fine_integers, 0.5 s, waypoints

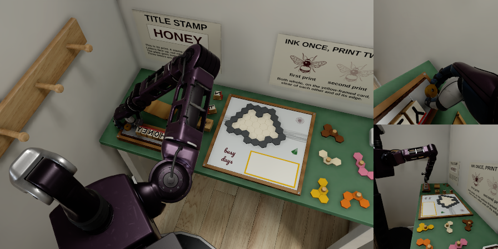R 475 -148 41, 1 -1 -100, 58 81 0, 29, tips 13 19 105, 20 60 105, 5 61 105, -8 33 56, -18 33 50. Base. Camera -216 -122 980, 51 -19 -84, -49 -87 -10
47476,-14754,4092,9559,29838,-73,2927,1255,1859,10457,2022,6032,10545,532,6059,10535,-792,3345,5579,-1771,3275,4990,0,0,0

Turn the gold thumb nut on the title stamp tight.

47336,-14776,4076,-1698,31359,-156,2968,1241,1865,10460,2024,6026,10547,530,6113,10536,-796,3344,5585,-1754,3277,5003,2,-3,1
